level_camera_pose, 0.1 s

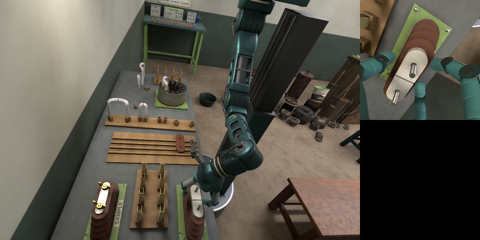R 166 584 314, -3 100 3, 100 3 7, 56, tips 0 -52 152, 24 14 152, -25 15 152. Base. Camera 699, 10 64 76, 99 -16 0
R541646328497600503600503507056t500500500i500500500m500500500 B500500500

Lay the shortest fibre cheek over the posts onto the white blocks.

R541646328497600503600503507060t500501501i503502500m498501500
